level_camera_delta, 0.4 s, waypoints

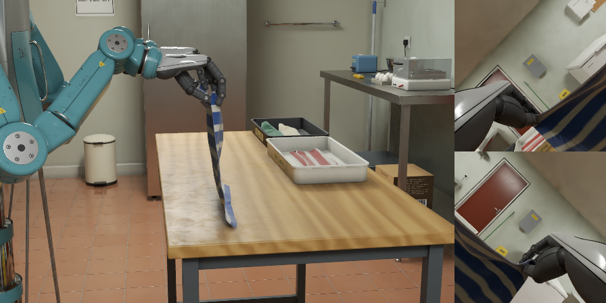R -25 173 1298, 56 82 9, 81 -57 13, 0, tips 17 44 123, 27 50 125, 4 50 124. L -62 174 1579, 57 82 6, -82 57 -8, 0, tips 13 -42 125, 21 -50 126, 5 -51 125. Base. Camera 437, 0 21 98, 100 1 0

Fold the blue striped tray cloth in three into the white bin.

R513455502500499500500t501521490i492484493m501495498 L513455502499500501500t506470486i498521491m500509495
